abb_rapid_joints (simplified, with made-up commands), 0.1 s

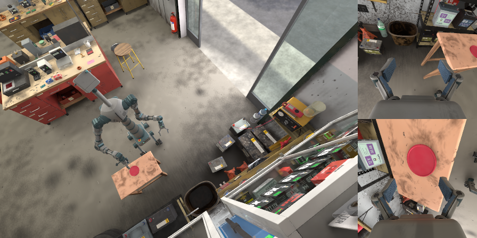R joints 12 37 -24 107 21 -76 -53, 500 -302 848, 49 -6 -87, -86 10 -50, 96. L joints 4 -11 32 115 38 -77 136, 492 288 920, 80 -33 -50, -29 -94 17, 96. Torso joints 452. Base. Camera 1198 167 2791, -37 19 -91, 63 77 -9
T_ROB_R: MoveAbsJ [12.1,36.7,-24.2,106.6,21.0,-75.8,-53.2], v10, fine, tool0;
T_ROB_R: g_MoveTo 96.0;
T_ROB_L: MoveAbsJ [3.8,-11.0,32.5,114.8,38.3,-76.8,135.5], v10, fine, tool0;
T_ROB_L: g_MoveTo 96.0;
Set_torso [452.0];
Set_base [0.0,0.0,0.0];

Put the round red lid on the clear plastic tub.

T_ROB_R: MoveAbsJ [12.1,36.7,-24.2,106.5,21.0,-75.7,-53.2], v10, fine, tool0;
T_ROB_R: g_MoveTo 56.0;
Set_base [-0.1,0.0,0.0];
